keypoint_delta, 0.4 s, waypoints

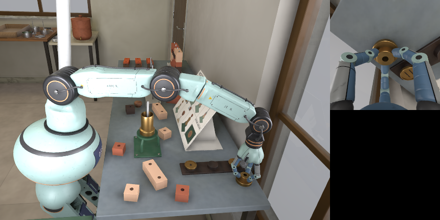R 345 696 752, 0 100 -1, -42 1 91, 31, tips 0 -23 145, 20 13 146, -21 11 145. Base. Camera 728, 2 48 87, 100 -4 0

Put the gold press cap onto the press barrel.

R500494500493501514506501486t500521490i474484483m526486484 B500500500
